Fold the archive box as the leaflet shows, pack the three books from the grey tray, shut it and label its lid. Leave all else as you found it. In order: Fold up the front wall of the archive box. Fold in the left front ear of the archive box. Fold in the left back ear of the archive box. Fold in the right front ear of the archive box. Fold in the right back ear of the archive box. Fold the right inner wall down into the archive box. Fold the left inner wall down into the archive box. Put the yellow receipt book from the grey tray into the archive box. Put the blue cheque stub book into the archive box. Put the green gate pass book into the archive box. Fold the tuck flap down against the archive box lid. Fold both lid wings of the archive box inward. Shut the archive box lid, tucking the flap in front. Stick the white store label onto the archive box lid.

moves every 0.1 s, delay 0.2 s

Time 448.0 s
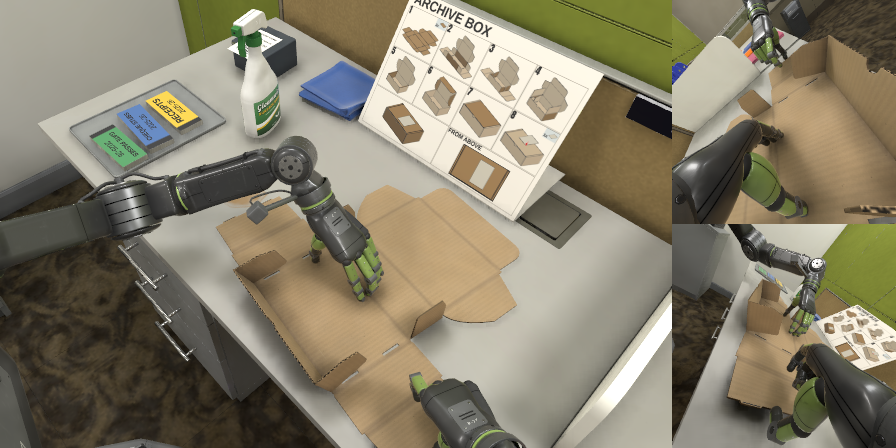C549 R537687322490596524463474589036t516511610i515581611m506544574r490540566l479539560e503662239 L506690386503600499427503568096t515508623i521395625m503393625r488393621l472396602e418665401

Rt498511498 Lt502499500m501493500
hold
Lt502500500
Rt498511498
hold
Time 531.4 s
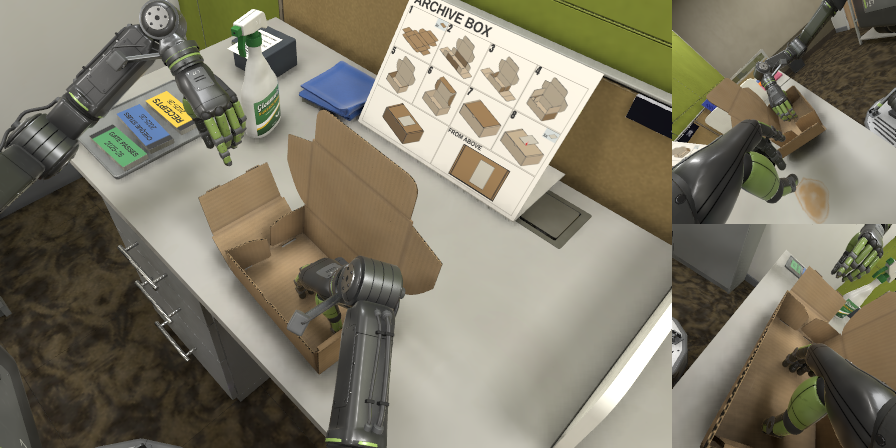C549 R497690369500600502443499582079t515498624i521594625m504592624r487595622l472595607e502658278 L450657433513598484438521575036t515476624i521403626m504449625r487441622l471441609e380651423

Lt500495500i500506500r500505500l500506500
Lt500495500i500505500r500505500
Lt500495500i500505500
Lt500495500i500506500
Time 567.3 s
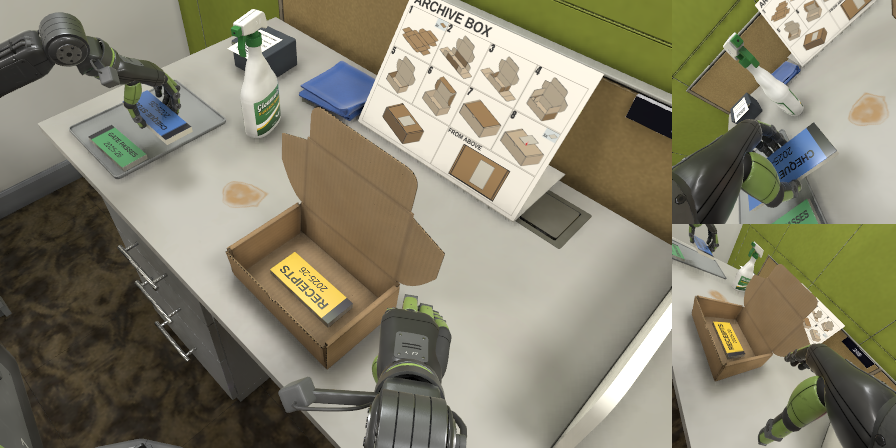C549 R521650328504597525517474595096t515488623i521606624m504606626r487607622l472604602e503647228 L418663460500600501425500434052t516484624i521417625m504417625r488417621l473421609e331635417

L533496458500499500500
L533494458
L532494458
L532495458
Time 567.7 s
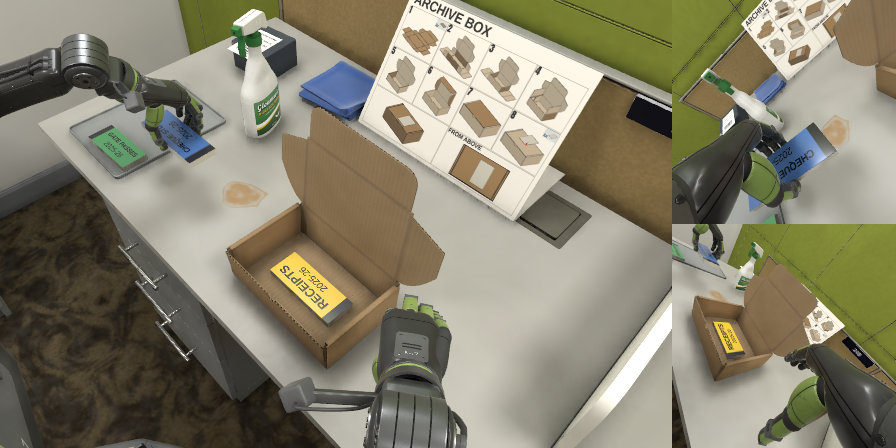C549 R521650328504597525517474595096t515488623i521606624m504606626r487607622l472604602e503647228 L432661442500600501426500433052t516484624i521417625m504417625r488417621l473421609e341636421

L532495459499499500500
L533496459
L534497460e548499502
L535498461500500499500e549496498
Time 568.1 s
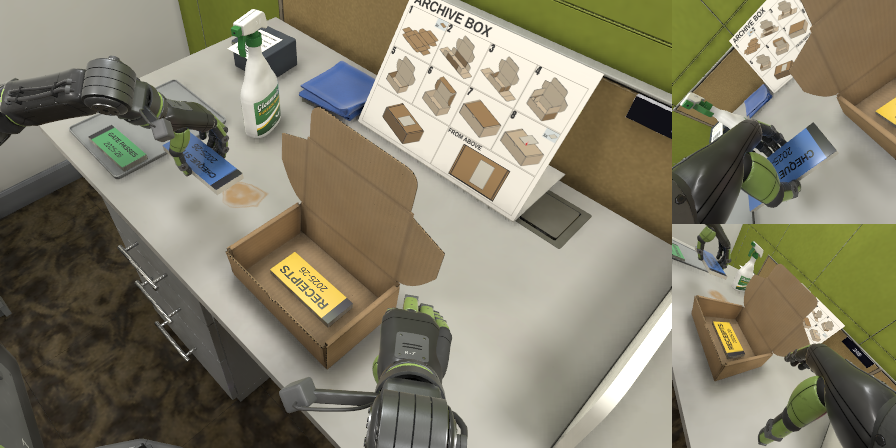C549 R521650328504597525517474595096t515488623i521606624m504606626r487607622l472604602e503647228 L447660424500600500427500432052t516484624i521417625m504417625r488417621l473421609e359638425

L536499463
L538501464t499470492m501512498
L539502464
L538502464
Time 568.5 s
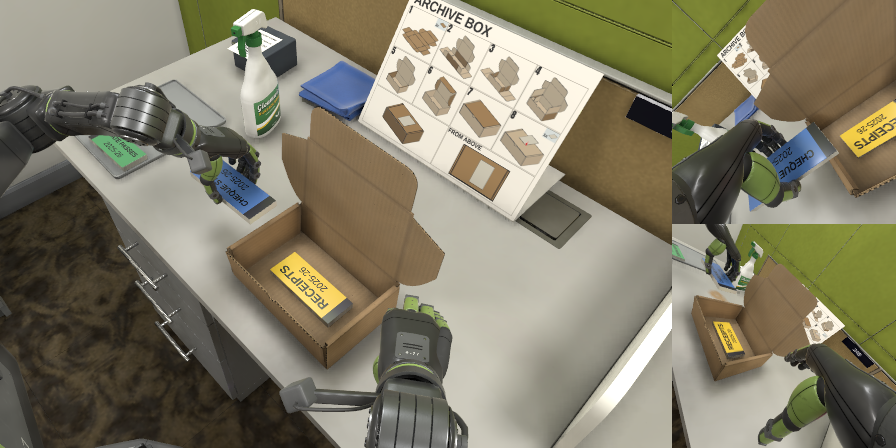C549 R522650328504597525517474595096t515488623i521606624m504606626r487607622l472604602e503647228 L463659407500600500427500432052t516484624i521417625m504417625r488417621l473421609e381638425

L538502465
L538502465
L538502465e543495474
L535501468e538492474
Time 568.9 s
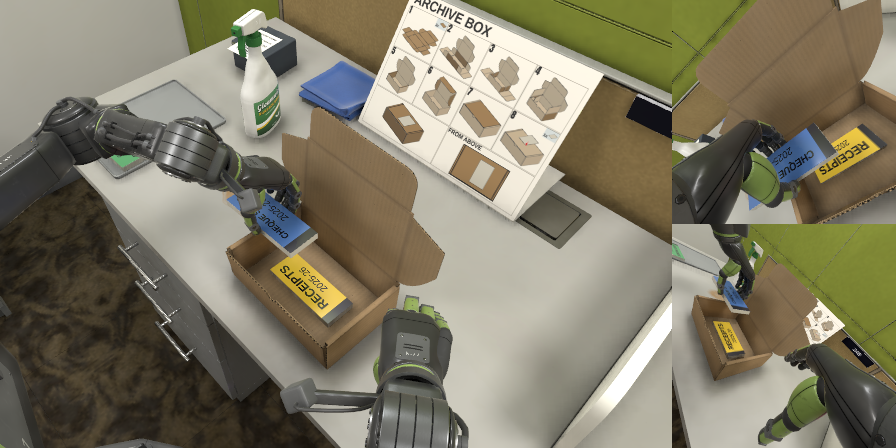C549 R522650328504597525517474595096t515488623i521606624m504606626r487607622l472604602e503647228 L481661391500600500427500432052t515484624i521417625m504417625r488417622l473421609e404638417

L521500481e522496483
L505499494
L498498500500500499500
hold
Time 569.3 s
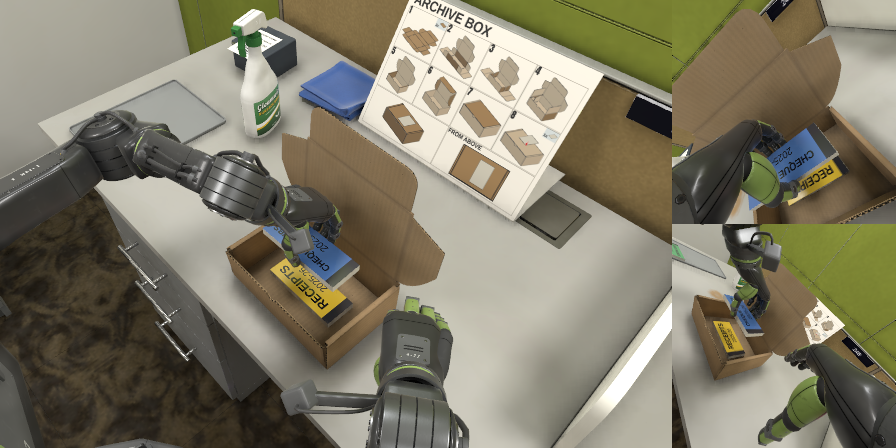C549 R522651327504597525517474595096t515488623i521606624m504606626r487607622l472604602e503647228 L495662378499600500427500432052t515484624i521417625m504417625r488417622l473421609e419636407

L499501500
L499514500
L499527501
L498531501
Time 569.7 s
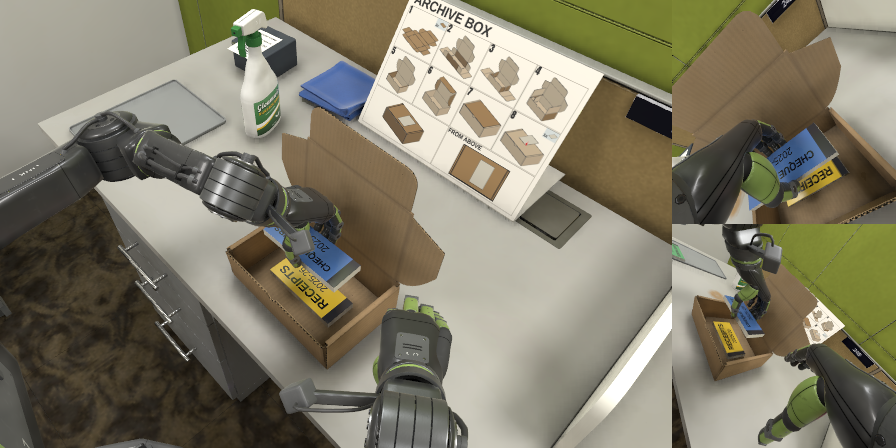C549 R522650328504597525517474595096t515488623i521606624m504606626r487607622l472604602e503647228 L495662378500600500427500432052t515484624i521417625m504417625r488417622l473421609e419636407

L498530501
L499527500
L499524500
L499521500
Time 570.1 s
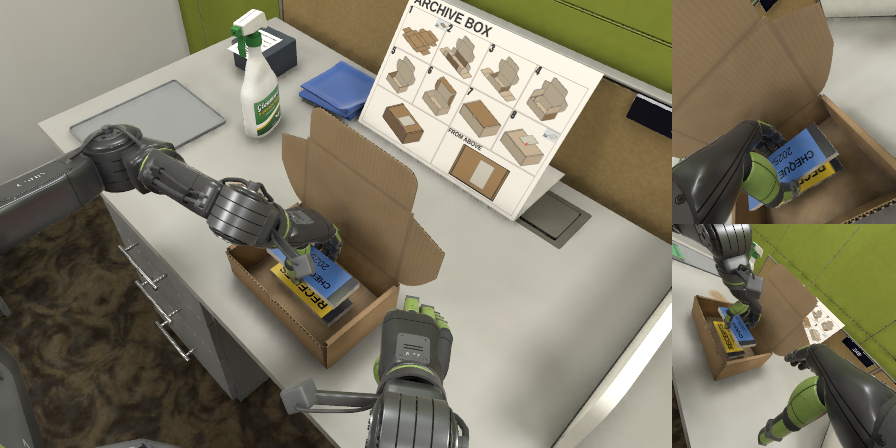C549 R522650328504597525517474595096t515488623i521606624m504606626r487607622l472604602e503647228 L495675378500600500427500432052t515484624i521417625m504417625r488417622l473421609e417644408

L498517501t500477495i500512499m500509498r500503500
L498509501t500492499i500504500m500503500r500501500
L499502500t500501500i500499500m500499500r500499500l500499500
Lt500503500i500497500m500497500r500497500l500496500
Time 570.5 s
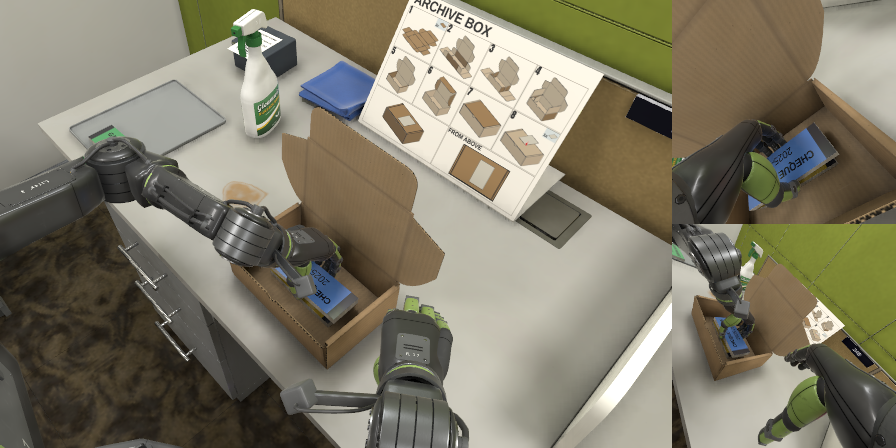C549 R522650328504597525517474595096t515488623i521606624m504606626r487607622l472604602e503647228 L495685378500600500427500432052t515484624i521417625m504417625r488417622l473421609e416649408

Lt500504500i500495500m500495500r500495500l500494500
Lt500514500i500488500m500489500r500489500l500487498
Lt500512500i500493500m500493500r500494500
Lt500507500i500499500m500498500
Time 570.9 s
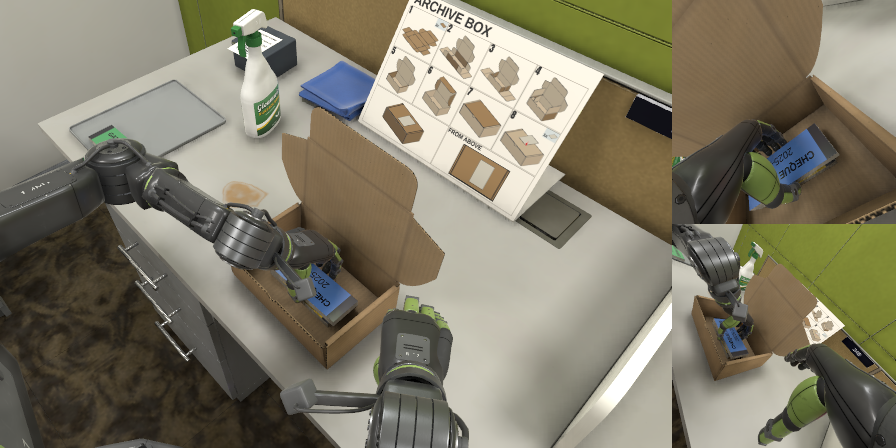C549 R522650328504597525517474595096t515488623i521606624m504606626r487607622l472604602e503647228 L495686378500600500427500432059t515488624i521413625m504414625r487414622l473417609e416650408

Lt500501500
Li500502500
Lt500499500
hold
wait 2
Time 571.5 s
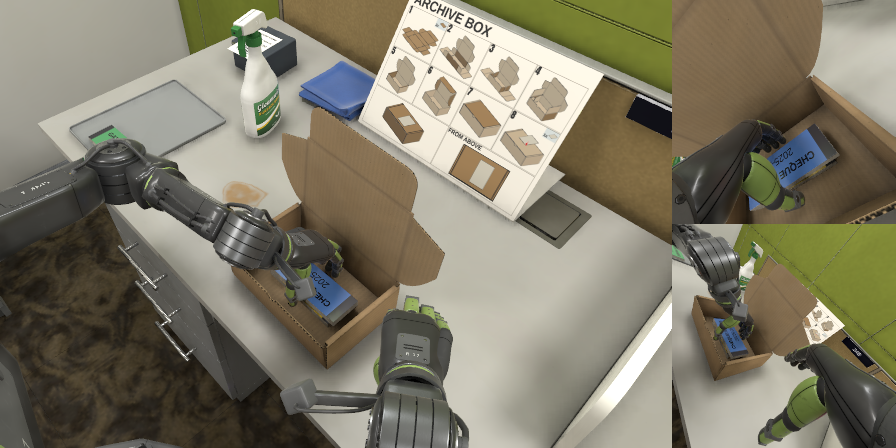C549 R522650328504597525517474595096t515488623i521606624m504606626r487607622l472604602e503647228 L495686378500600500427500432075t515498624i521409626m504408626r487408622l473407607e416650408

hold
L498499501
Le499495502
L498499501
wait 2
L499476500
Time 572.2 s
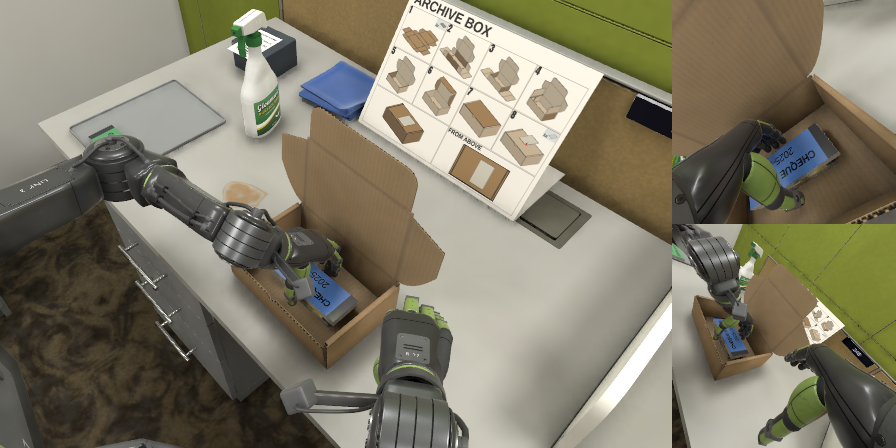C549 R522650328504597525517474595096t515488623i521606624m504606626r487607622l472604602e503647228 L495686379500600500427500432075t515498624i521409626m504408626r487408622l473407607e416648409

L498454501
L494450504
L489458509
L481469517
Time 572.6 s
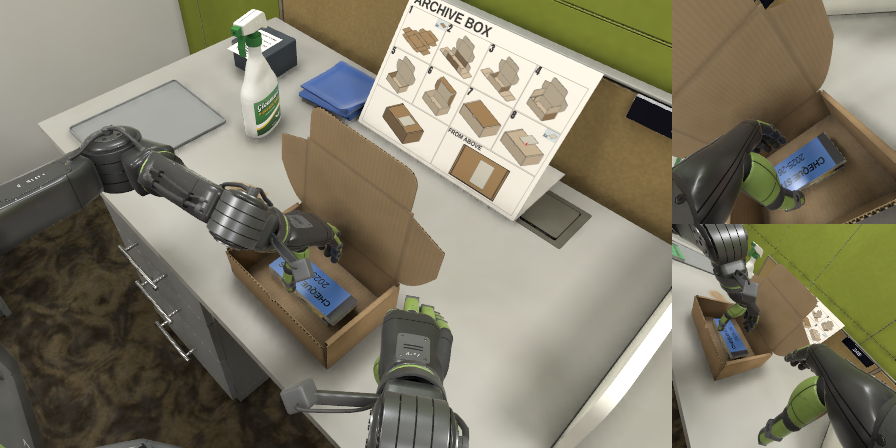C549 R522650328504597525517474595096t515488623i521606624m504606626r487607622l472604602e503647228 L494674379500600500427501432075t515498624i521409626m504408626r487408622l473407607e417644409

L473478524
L466487530e466495521
L461493533e457498523
L459495535e453499521
